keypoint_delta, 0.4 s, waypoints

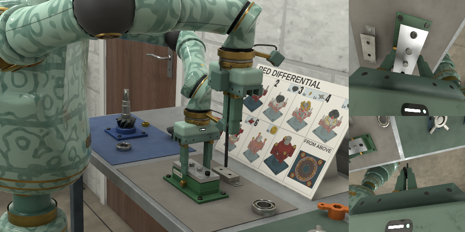R 120 291 959, 0 100 1, 51 0 -86, 5. L 70 483 1228, 1 100 -2, -86 0 -51, 56. Base. Camera 540, 1 27 96, 100 -3 0

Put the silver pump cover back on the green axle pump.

R500500500502500496497500504 L500503500489500493513500507 B500500500
